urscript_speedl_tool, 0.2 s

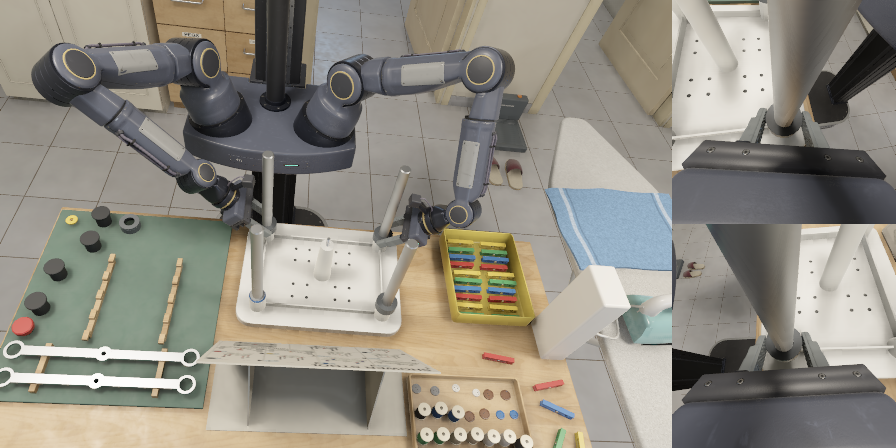R -54 981 741, 71 71 2, 3 -1 -100, 49. L 250 982 734, -69 71 15, 21 0 98, 49. Base. Camera 1061, 10 79 61, 99 -13 0

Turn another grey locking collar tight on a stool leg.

speedl(in_tool([-0.003, -0.006, -0.002, -1.12, -0.01, 1.11]), a=5) # right
rq_move(150) # right
speedl(in_tool([-0.003, -0.003, -0.001, -1.15, 0.00, 1.09]), a=5) # left
rq_move(150) # left
set_base([0.000, 0.000, 0.00])
